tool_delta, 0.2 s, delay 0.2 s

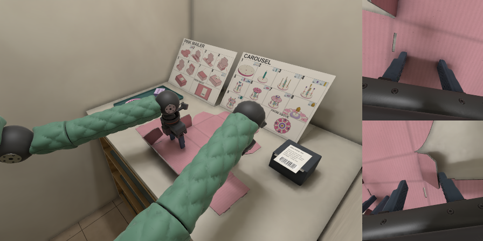R 160 520 529, -10 94 32, 60 31 -74, 60. L -32 573 643, 13 99 11, 62 0 -79, 60. Base. Camera 589, -2 58 81, 100 3 0

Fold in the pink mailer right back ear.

R502450507493498500499 L498500513500500500501 B500500500
